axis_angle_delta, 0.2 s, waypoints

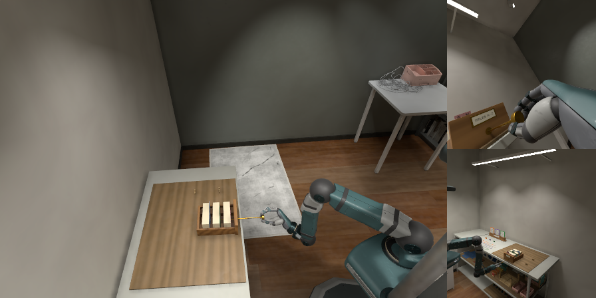R 490 363 30, 35 94 -3, 82 -29 49, 16, tips 15 30 124, 22 63 125, 4 59 125. Base. Camera -155 779 1129, 72 -25 -64, -37 -93 -5

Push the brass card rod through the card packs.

position: 0.5 1.6 0.0; rotation: -0.24 -0.95 0.22 2.3; gripper: 0.2; thumb: 0.2 2.0 -0.6; index: -0.1 -1.3 -0.4; middle: 0.1 -0.6 -0.2
base: 0.0 0.0 0.0
